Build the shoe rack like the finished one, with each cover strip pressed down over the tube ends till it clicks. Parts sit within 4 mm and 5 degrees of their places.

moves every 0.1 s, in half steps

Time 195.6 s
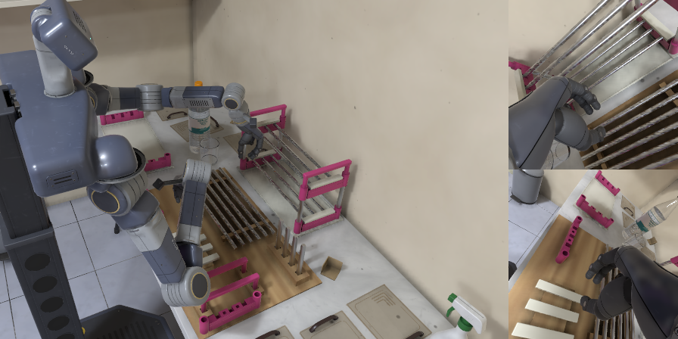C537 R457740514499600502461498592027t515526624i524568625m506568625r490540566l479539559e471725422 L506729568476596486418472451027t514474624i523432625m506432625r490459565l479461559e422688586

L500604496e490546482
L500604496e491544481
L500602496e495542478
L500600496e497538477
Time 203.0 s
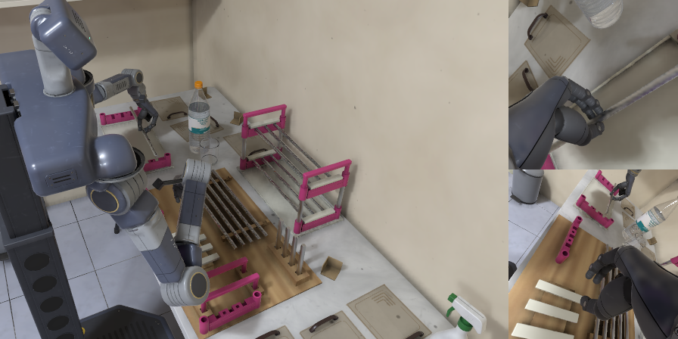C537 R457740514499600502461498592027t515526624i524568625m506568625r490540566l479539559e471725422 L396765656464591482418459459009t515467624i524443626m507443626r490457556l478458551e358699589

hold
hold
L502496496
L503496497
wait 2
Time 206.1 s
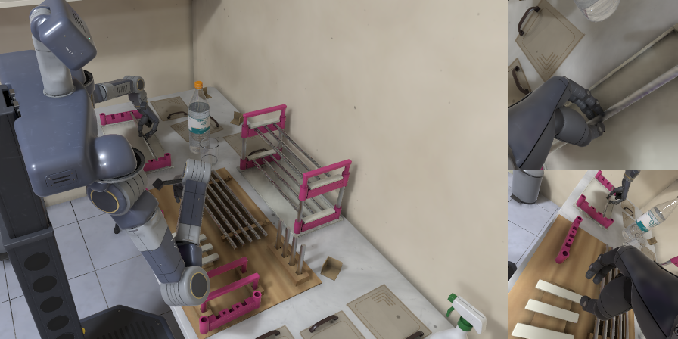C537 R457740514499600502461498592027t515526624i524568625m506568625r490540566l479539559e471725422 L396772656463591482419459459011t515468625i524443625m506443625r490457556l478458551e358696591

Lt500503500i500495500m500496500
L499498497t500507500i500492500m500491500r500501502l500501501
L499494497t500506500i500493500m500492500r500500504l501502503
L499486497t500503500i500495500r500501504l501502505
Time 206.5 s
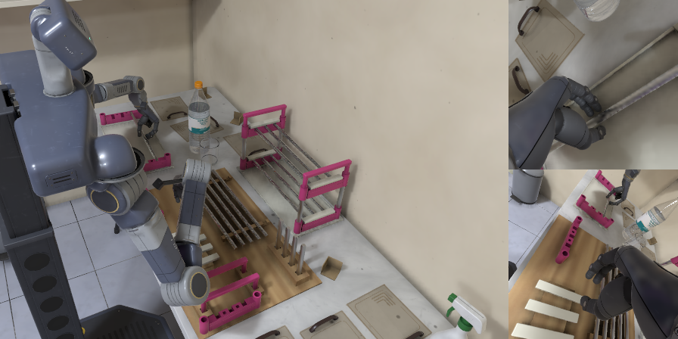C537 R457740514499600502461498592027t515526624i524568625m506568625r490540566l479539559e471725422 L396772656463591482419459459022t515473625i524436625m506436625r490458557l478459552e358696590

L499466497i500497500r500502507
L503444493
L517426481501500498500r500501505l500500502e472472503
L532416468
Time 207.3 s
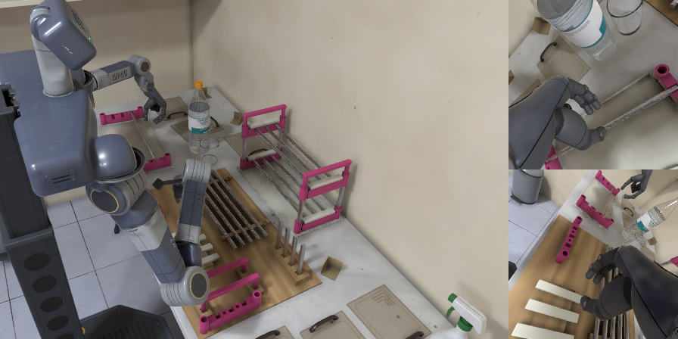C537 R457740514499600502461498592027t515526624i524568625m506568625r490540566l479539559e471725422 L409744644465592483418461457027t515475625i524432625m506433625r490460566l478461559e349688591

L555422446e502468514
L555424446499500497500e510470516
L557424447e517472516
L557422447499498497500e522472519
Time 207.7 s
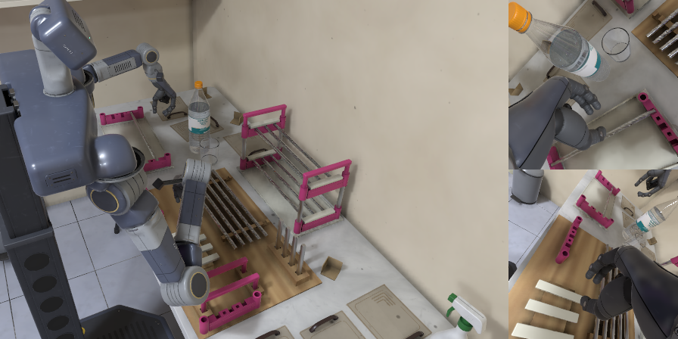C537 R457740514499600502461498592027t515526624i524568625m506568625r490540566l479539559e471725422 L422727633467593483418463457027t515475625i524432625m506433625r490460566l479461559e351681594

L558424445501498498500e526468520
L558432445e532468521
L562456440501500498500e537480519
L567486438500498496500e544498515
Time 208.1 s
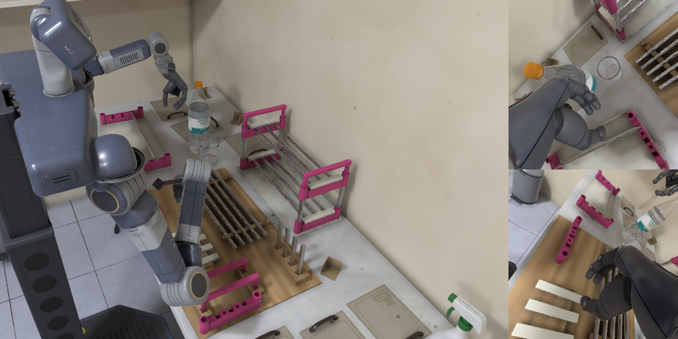C537 R457740514499600502461498592027t515526624i524568625m506568625r490540566l479539559e471725422 L435714621468593484418464456027t515475625i524432625m506433625r490460566l479461559e357675598

L568520436e543512511
L568544436501498498500e545522507
L566556436e549528504
L565558437502500496500e552530501
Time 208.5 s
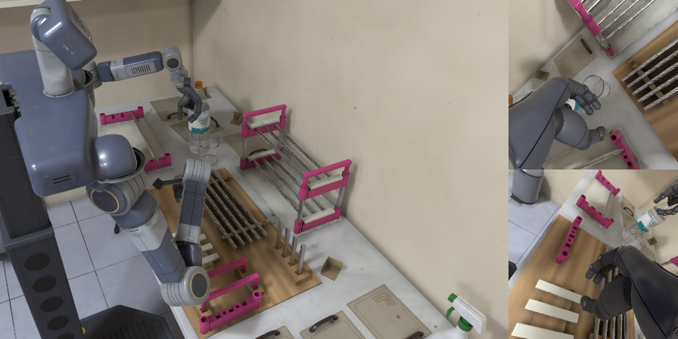C537 R457740514499600502461498592027t515526624i524568625m506568625r490540566l479539559e471725422 L450722608470594483418465454027t515475625i524432625m506433625r490460566l479461559e367679600

L565558437502500496500e553530500
L565556437502498496500e558530498
L565556437e562530495
L565558439502498496500e563528491
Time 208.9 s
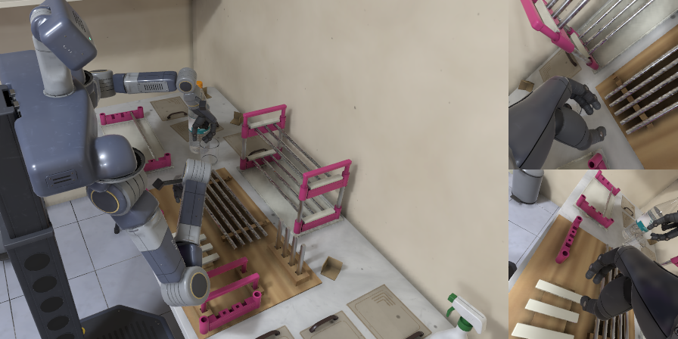C537 R457740514499600502461498592027t515526624i524568625m506568625r490540566l479539559e471725422 L465735595472595484418467454027t515475625i524432625m506433625r490460566l479461559e379686599

L565558439
L565556437
L565556437502498496500
L565558437e568524476
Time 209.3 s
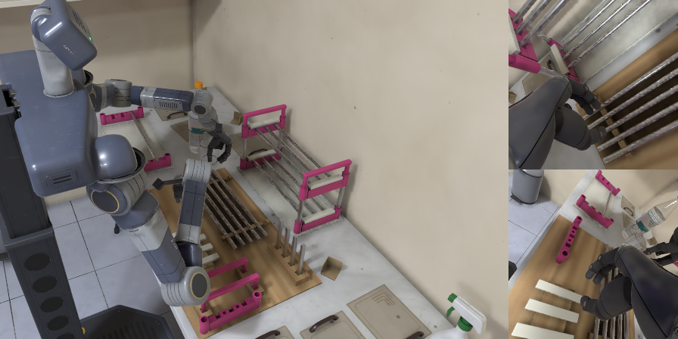C537 R457740514499600502461498592027t515526624i524568625m506568625r490540566l479539559e471725422 L479748582473595484418469452027t515475625i524432625m506433625r490460566l479461559e394692595

L565558437502498496500e570520472
L565556439e570520466
L562556440502500496500e568520460
L558556445502500496500e563520458
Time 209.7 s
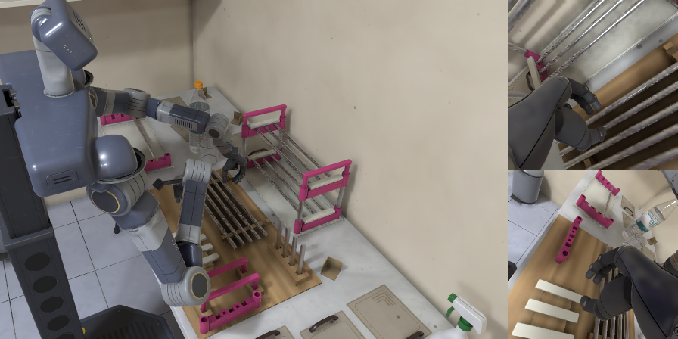C537 R457740514499600502461498592027t515526624i524568625m506568625r490540566l479539559e471725422 L492759570475596485418470452027t515475625i524432625m506433625r490460566l479461559e410696588

L540552461e545518463
L521544477501498498500e525516474
L509524491
L501508498501500498500
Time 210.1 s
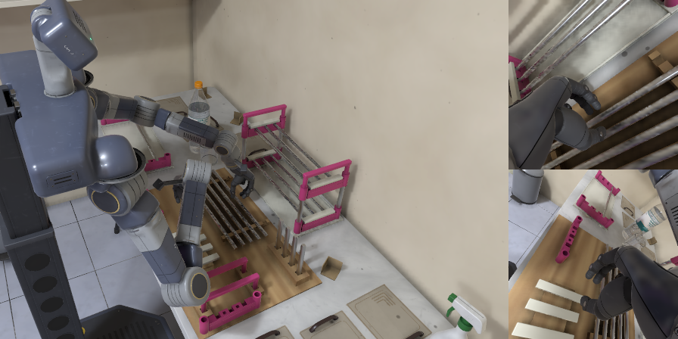C537 R457740514499600502461498592027t515526624i524568625m506568625r490540566l479539559e471725422 L500770563476596485418472451027t515475625i524432625m506433625r490460566l479461559e417699582

hold
hold
hold
hold
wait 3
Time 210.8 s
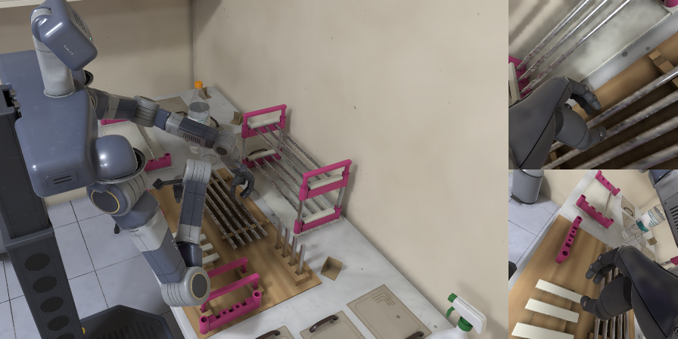C537 R457740514499600502461498592027t515526624i524568625m506568625r490540566l479539559e471725422 L500770563476596486417472451027t515475625i524432625m506433625r490460566l479461559e416700582

L497510503t500494500i500505500m500505500
L498524504
L498530504i500505500m500505500
L498526499t500495500i500505500m500505500
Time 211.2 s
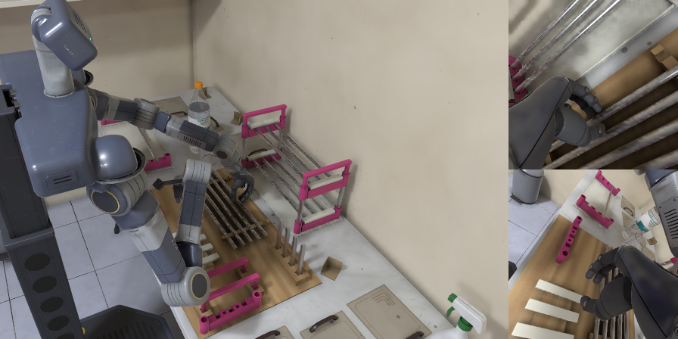C537 R457740514499600502461498592027t515526624i524568625m506568625r490540566l479539559e471725422 L500775564476596486417472451017t515469625i524437625m506438625r490460566l479461559e416701581

L498516499t500495500i500505500m500505500
Lt500495500i500505500m500505500
Lt500499500i500505500m500506500
Lt500497499i499501500m500502499
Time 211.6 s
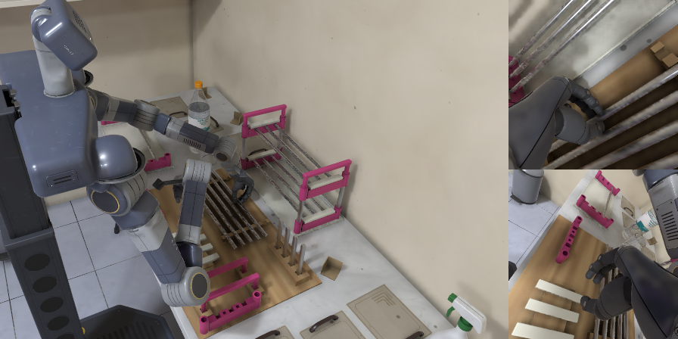C537 R457740514499600502461498592027t515526624i524568625m506568625r490540566l479539559e471725422 L500777564476596486417472451010t515467625i524442626m506442626r490460566l479461559e416702580

Lt500492497i499502499m500503498r500500498l500500499
Lt501488496i499503498m500503497r500500497l500500497
Lt501490497l501500497
Li499505499m500505498r500500497
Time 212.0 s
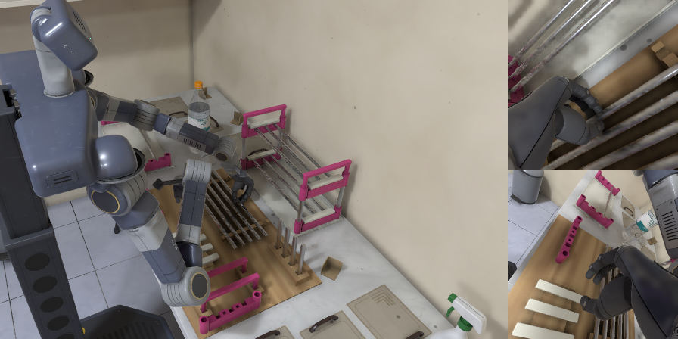C537 R457740514499600502461498592027t515526624i524568625m506568625r490540566l479539559e471725422 L500777564476596486417472451009t515465624i524441625m506441625r490460564l479461557e416702580

Li499505499r500500497l501499498
R500500500500502500500 Ll500500498
R507504510498508499500 Li499505498r500500497l500500498
R515508520496518498500 L498492499l500500498
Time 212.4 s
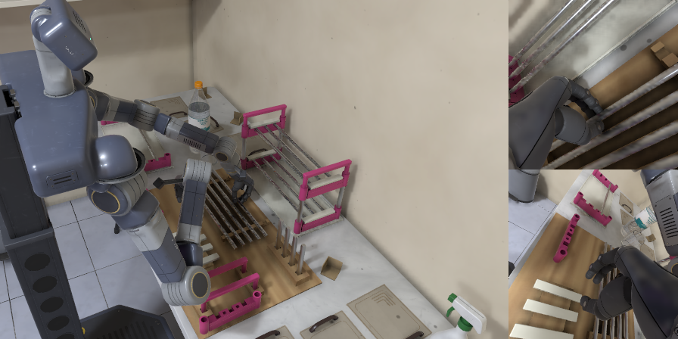C537 R458740515499600501464499593027t515526624i524568625m506568625r490540566l479539559e471725423 L500777564476596486417472451009t515465624i524441626m507441626r490460561l479460555e416702580

R526514536495528498500 L497470501r500499497l500499498
R534518546495534498500 L498442505501496498500e501476518
R541518556495534498500 L496416518500490500500r500499498l500499498e499464526
R547516561494536499500 L495402531499484502500e497460527
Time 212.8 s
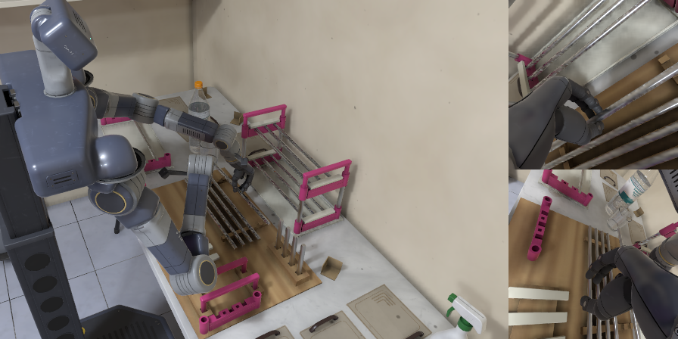C537 R467745526500600496489504599027t515526624i524568625m506568625r490540566l479539559e475724431 L500763567477596485420472447009t515465624i524442625m507442626r490459558l478459552e415698584

R552518565494536499500 L495396541499480502500r500499498e497458527
R553518568494536499500 L492396547499478502500e497456525
R552518569494536499500 L491398549499478502500e498454523
R553516568494538499500 L491398549499478502500r500498499l500499499e500454520
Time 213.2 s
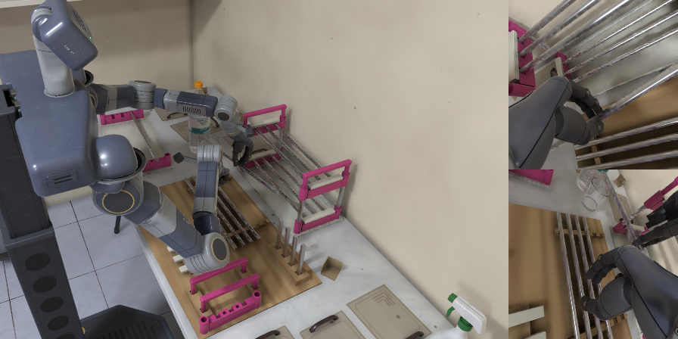C537 R478749541498599490517510598027t515526624i524568625m506568625r490540566l479539559e481719444 L499741577479596481430472435009t515465624i524442625m507442626r490458556l478459551e414688590

R554518566494538499500 L489400548499478502500e501452518
R551518562494536499500 L489400550500478500500e499450517
R548518559495536502500 L488400552500478500500e500450515
R542516552495536502500 L485402553499478502500e501450512
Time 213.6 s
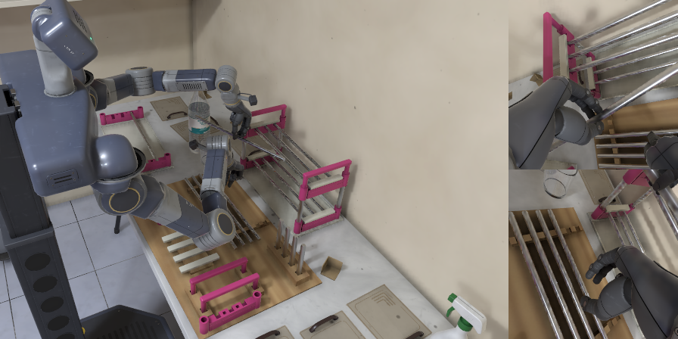C537 R488752553493599486540515591027t515526624i524568625m506568625r490540566l479539559e484713459 L497722587482596477440471425009t515465624i524442625m507442626r490457556l478458550e413678594

R535514540495532502500 L481410562499474502500e500450511
R525512527497528501500 L477422571499470502500
R512514512497528501500 L470438581497466501500
R504514502497528503500 L466450586497462501500
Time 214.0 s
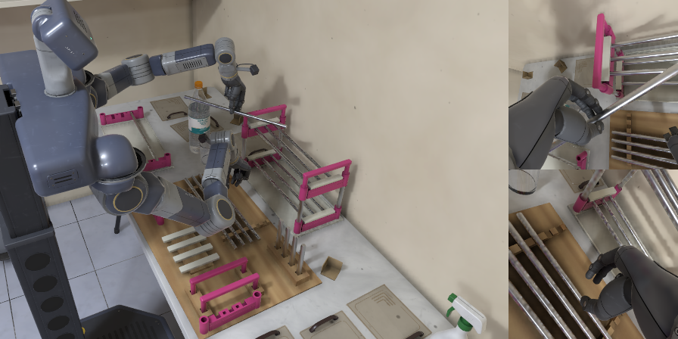C537 R493756560487598484561520577027t515526624i524568625m506568625r490540566l479539559e483709468 L491704605488595472462469413009t515465624i524442625m507442626r490457556l478458550e411668597

R501516498496532505500 L461456588499462502500e483468508
R502518496496534505500 L455458585500462500500e485468509
R502518496496534505500 L448458582500462500500e481470509
R500520496496534505500 L445458578500462500500
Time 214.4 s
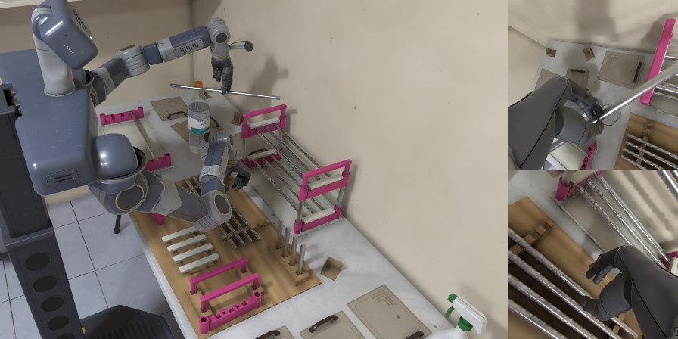C537 R494760560480597485577525558027t515526624i524568625m506568625r490540566l479539559e481708472 L481695624497595468489468406009t515465624i524442625m507442626r490457556l478458550e407662599

R500526496497526503500 L439458573499462502500
R500530496497516501500 L435460567497462501500
R499520497499508502500 L428468562498460499500
R499506497 L424478556500462500500e470486508
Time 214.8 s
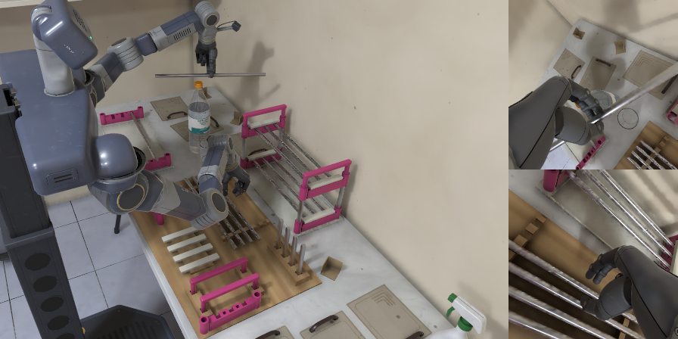C537 R494766560476596486583528549027t515526624i524568625m506568625r490540566l479539559e479709474 L467687639506594467517467407009t515465624i524442625m507442626r490457556l478458550e401657600

L421488550500462500500e461486509
L415494543500462500500
L411496537498462499500m499506498
L409500531498462499500
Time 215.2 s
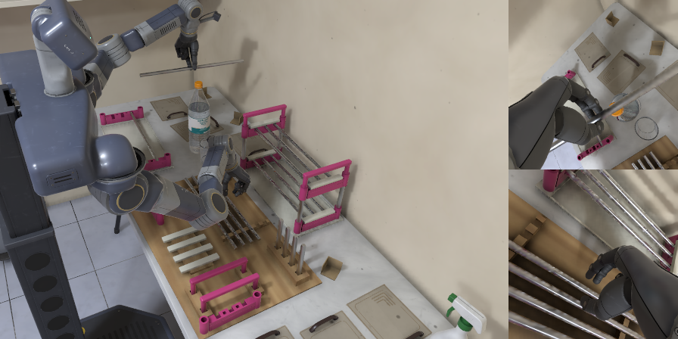C537 R494765560476596486583527549027t515526624i524568625m506568625r490540566l479539559e479709474 L449686649516594469542465416009t515465624i524442625m506442626r490457556l478458550e391656603

L405508525497462501500
L404516518498462499500
L403532511500462500500
L403546507500462500500e424526494
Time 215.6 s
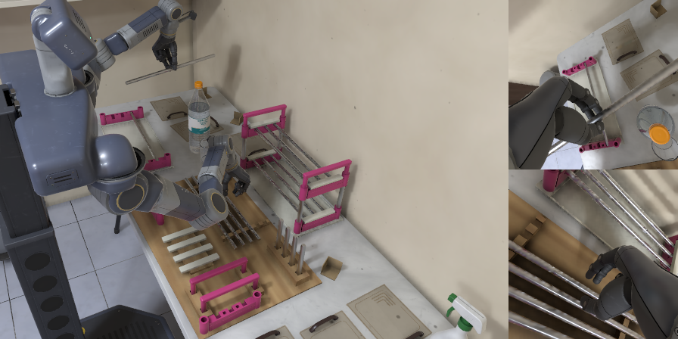C537 R494765560476596486583527549027t515526624i524568625m506568625r490540566l479539559e479709474 L428692654525594475565465432009t515465624i524442625m506442626r490457556l478458550e377661603

L404556503498464499500e419512490
L407562498498464499500e420514484
L411566493498464499500e431526482
L412566491498464499500
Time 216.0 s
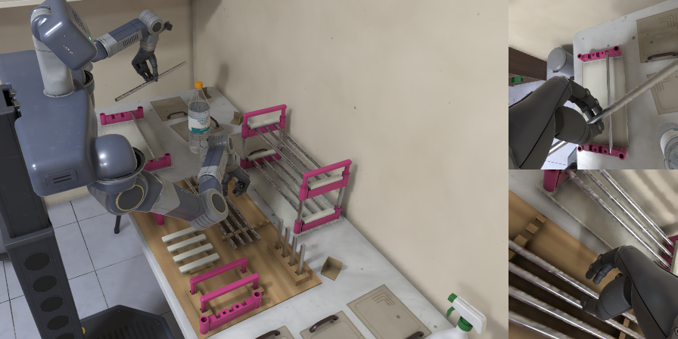C537 R494766560476596486583527549027t515526624i524568625m506568625r490540566l479539559e479709474 L409707654532593481580463453009t515465624i524442625m506442626r490457556l478458550e359666600

L411568488498464499500
L412568487500464500500
L417566485501464498500
L429562483501466498500e459538469
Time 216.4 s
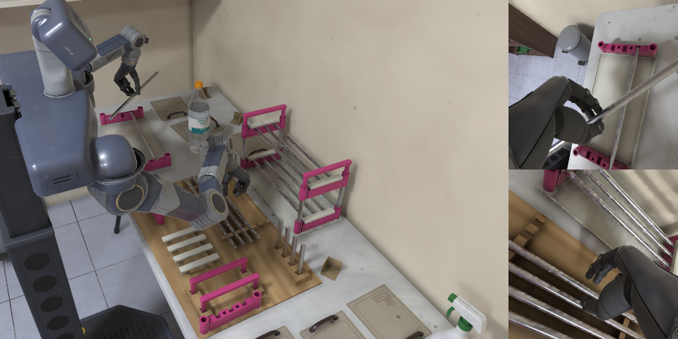C537 R494765560476596486583527549027t515526624i524568625m506568625r490540566l479539559e479710474 L390722652537592491589462477009t516465624i524442625m506442626r490457556l478458550e346677593

L449550486498472499500
L471540491500478500500
L487544494500476500500
L498552495500470500500
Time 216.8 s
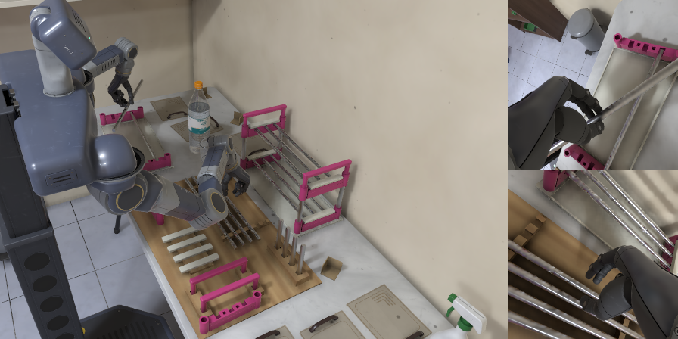C537 R494765560476596486583527549027t515526624i524568625m506568625r490540566l479539559e479709474 L385732651539592498592461495009t516465624i524442625m506442626r490457556l478458550e343683589

L500562496500466500500t500491498i500504499m500505497
L500568496501464498500e516534494
L500570496501462498500e516532494
L500570496501462498500e520532496
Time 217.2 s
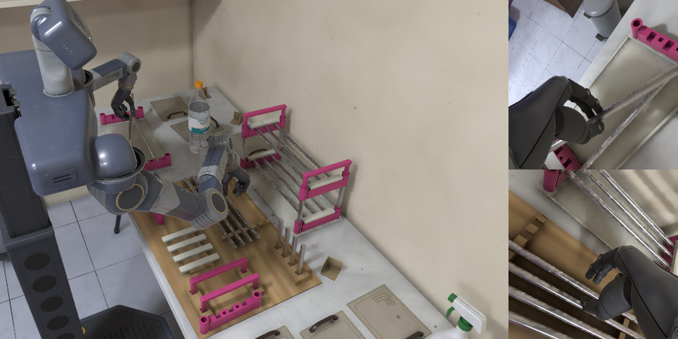C537 R494765560477596486583527549027t515526624i524568625m506568625r490540566l479539559e479709474 L385746651539592508590460517009t515466625i524442626m506442625r490457556l478458550e346691587

L499570493501462498500
L499568493501464498500
L500562496501474498500
L499552497500484500500
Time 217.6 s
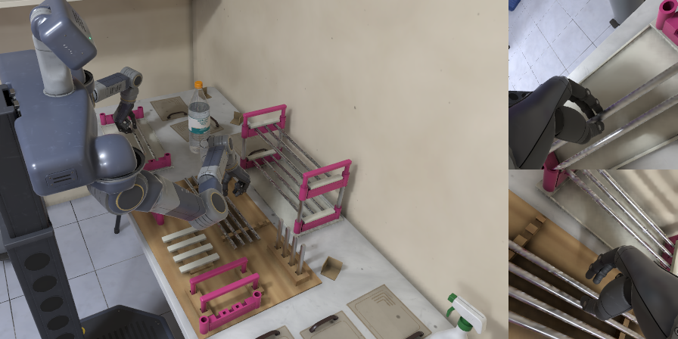C537 R494765560476596486583527549027t515526624i524568625m506568625r490540566l479539559e479709474 L385763651537591518582459540009t515466625i524442626m506442625r490457556l478458550e350698585

L499528497
L499506497
hold
hold
hold
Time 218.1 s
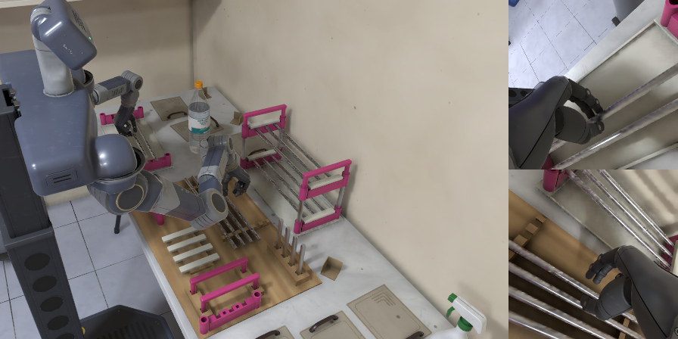C537 R494765560476596486583527549027t515526624i524568625m506568625r490540566l479539559e479709474 L385765651536591518582460541009t515466625i524442626m506442625r490457556l478458550e351700585

hold
L502498496
L502496496
hold
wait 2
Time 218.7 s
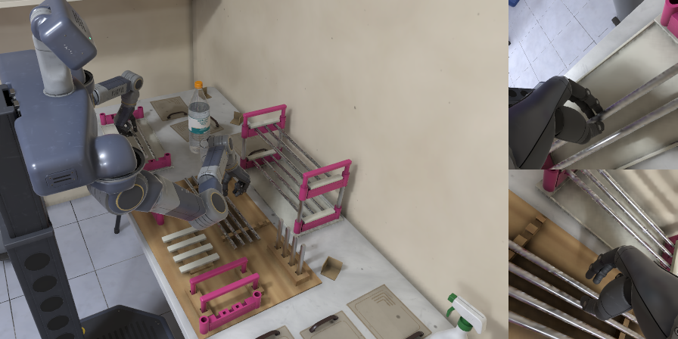C537 R494765560476596486583527549027t515526624i524568625m506568625r490540566l479539559e479709474 L385765650536591518582460541009t515466625i524442626m506442625r490457556l478458550e351700585

L500500496499500497500
L502502495497500497500
L500510496496500498500
L499516497496500498500
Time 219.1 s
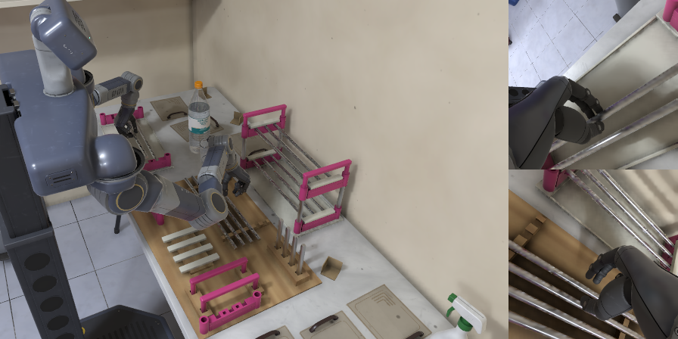C537 R494765560476596486583527549027t515526624i524568625m506568625r490540566l479539559e479709474 L385767650537591516581459542009t515466625i524442626m506442625r490457556l478458550e352700585

L497514501
L496508505502500501500
L497510501505500502500
L499512497507500503500
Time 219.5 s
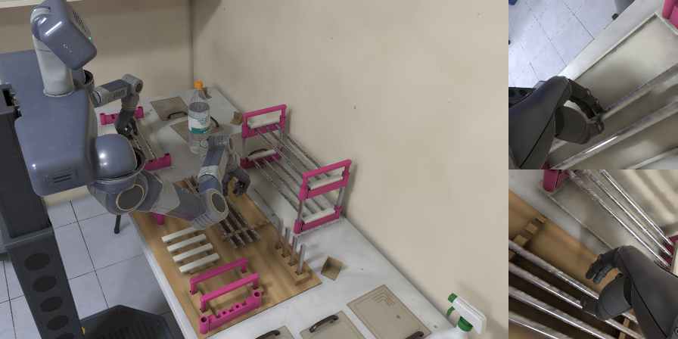C537 R494765560476596486583527549027t515526624i524568625m506568625r490540566l479539559e479709474 L385769651537591517581459542009t515466625i524442626m506442625r490457556l478458550e353701585

L499506497505500502500
hold
L499498497502500501500
hold
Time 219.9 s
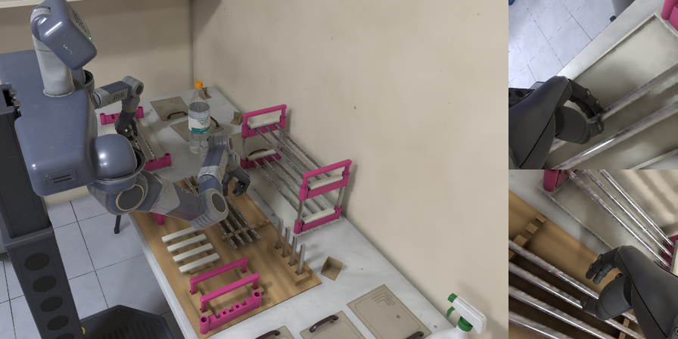C537 R494765560476596486583527549027t515526624i524568625m506568625r490540566l479539559e479709474 L385771651536591519582459540009t515466625i524442626m506442625r490457556l478458550e353702584

hold
R502518496 L500504496t500493498i499503499m500503499
R502534496 L500510496t500498500i500501500m500501500
R499526497 L502508496t500501500i500499500m500499500
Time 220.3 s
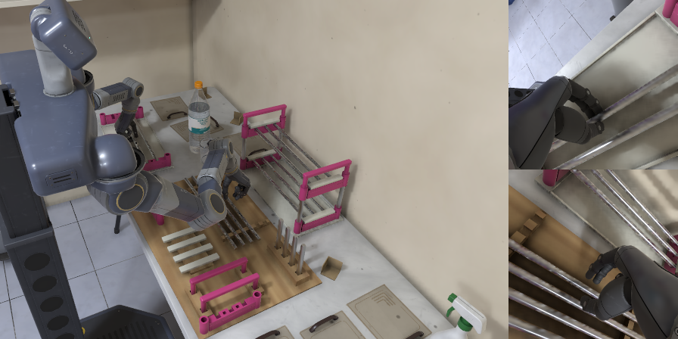C537 R494770560476596486583528549027t515526624i524568625m506568625r490540566l479539559e478710474 L385772651536591520582459540010t515467625i524441626m506442626r490457556l478458550e353703584

Lt500502500i500498500m500498500
Lt500503500i500496500m500496500
L499496497t500504500i500495500m500495500
L499492497t500507500i500492500m500493500r500502504l501502504
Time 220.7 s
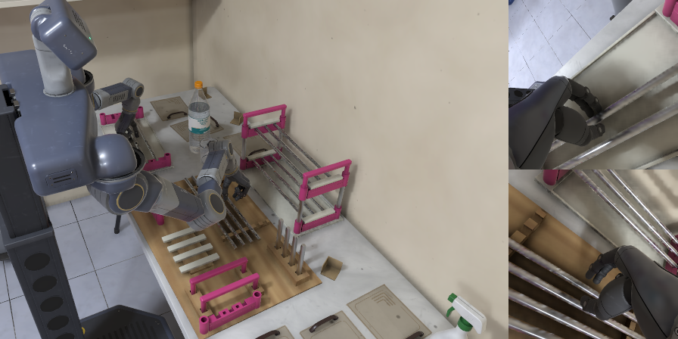C537 R494770560476596486583528549027t515526624i524568625m506568625r490540566l479539559e478710474 L385772651536591519582459540017t515469625i524438626m506438625r490457556l478458550e353703584

L499486497i500494500m500494500l501503504
L499474497t500503499r500502507l500501504
L499462497r500500504l500501502
L499460497r500500502l500500502
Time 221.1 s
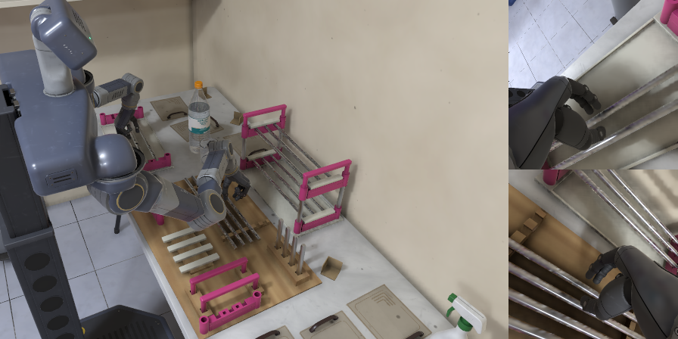C537 R494770560476596486583527549027t515526624i524568625m506568625r490540566l479539559e478710474 L385766651536591520582459540027t515474624i524432626m506432626r490459562l478460555e352702584

L499464497r500500502
L499478497l500500502
Lr500500502
Lr500500502l500500502
hold
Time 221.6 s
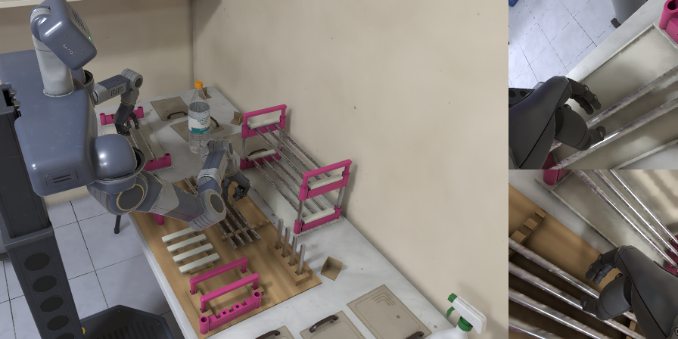C537 R494770560476596486583527549027t515526624i524568625m506568625r490540566l479539559e478710474 L385763651536591520582459540027t515474624i524432626m506432626r490459565l478461558e351701584

Lr500501501l501500502
hold
R500506496t500504500i499495500m500495500 L499486497
R499518493 L499470497
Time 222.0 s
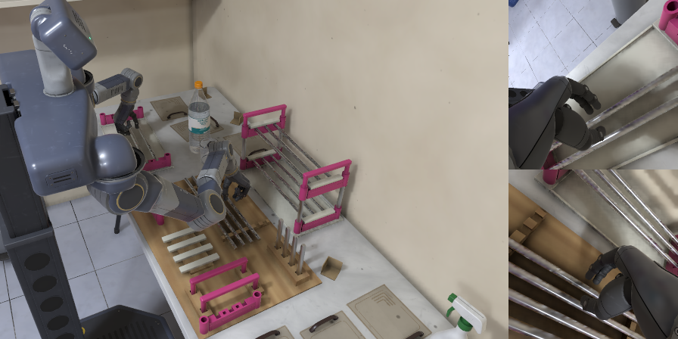C537 R494771560476596486583527549026t515526624i524567625m506567625r490540566l479539559e478710474 L385762651536591520582459540027t515474624i524432626m506432626r490460566l479461559e351700585

R499526493t500504500i500495500m500495500 L499468497
R500528496t500504500i500495500m500495500 L499482497
R499520497i500495500m500495500
Rt499503500i500495500m500495500 L499498497
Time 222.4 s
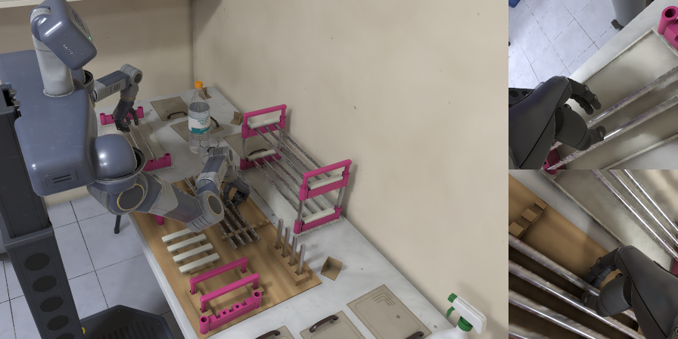C537 R494776559476596486583528549014t516531624i524560625m506560625r490540566l479539559e476711474 L385758651536591520582459540027t515474624i524432626m506432626r490460566l479461559e350699585

R499500497t499504500i500495500m500495500
Ri500500499m500500499
Rt500501500i500498499m500498499
Rt501504499i499496499m500497499r500500499
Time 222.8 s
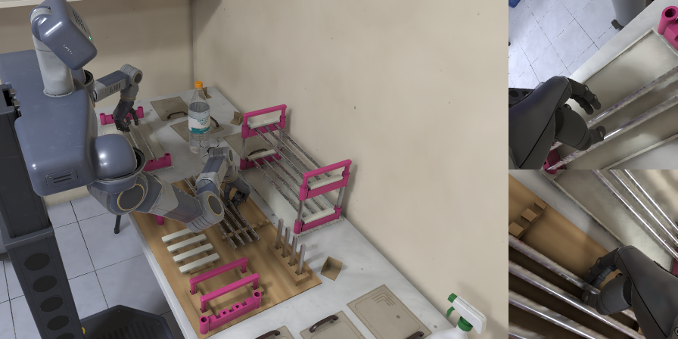C537 R494777559476596486583527549011t515533625i524559625m507559625r490540566l479539559e476711474 L385758651536591520582459540027t515474624i524432626m506432626r490460566l479461559e350699585

Rt501508497i499494498m499494498r500500497l500500497
Rl501500497
Rr500500497
Ri499495499r500500497l501501497
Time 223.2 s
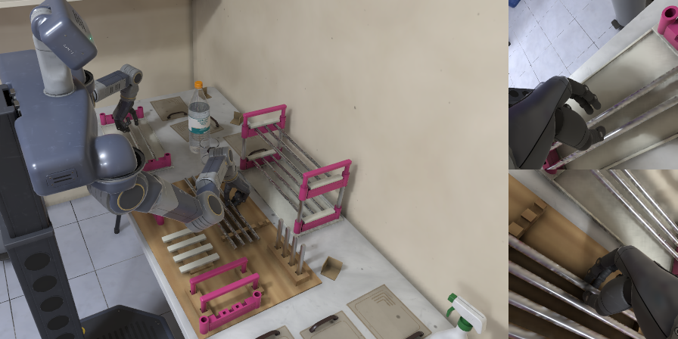C537 R494777559476596486583527549009t515534624i524558625m506558625r491540563l480539556e476711474 L385758651536591520582459540027t515474624i524432626m506432626r490460566l479461559e350699585

hold
Rm500495498r499500497l500500498
R497486497r499500497l500500498
R494462499e512490499
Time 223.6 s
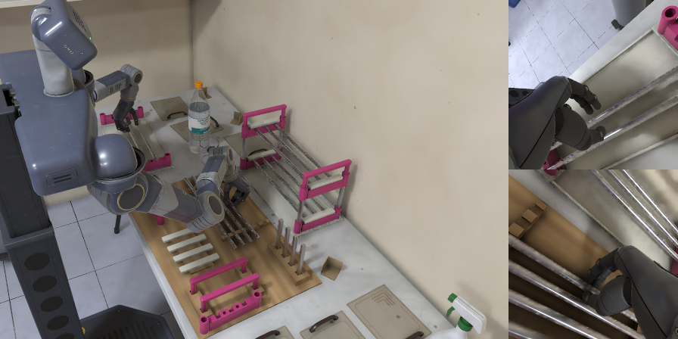C537 R494775559476596486583528549009t515534624i524558626m506557625r490540559l479540553e476711474 L385758651536591520582459540027t515474624i524432626m506432626r490460566l479461559e350699585

R479446504r500501497l500501498e511486505
R457444513
R434448521
R418452527r500501499l500501499
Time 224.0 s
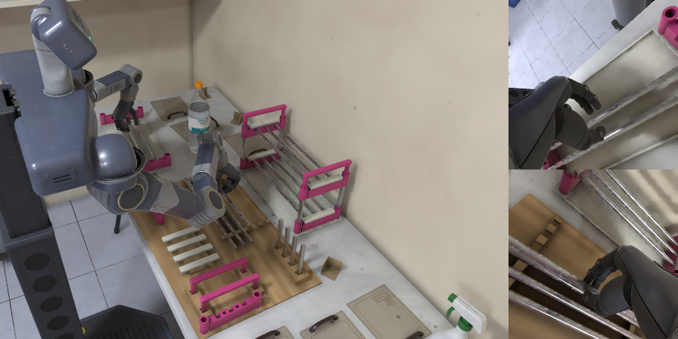C537 R483763563477596486583527549009t515534624i524557626m506557625r490541557l479540552e477709476 L385758651536591520582459540027t515474624i524432626m506432626r490460566l479461559e350699585

R413458529
R410460530501500498500
R408462529504502495500m500496498r500502499
R404466527507504490500
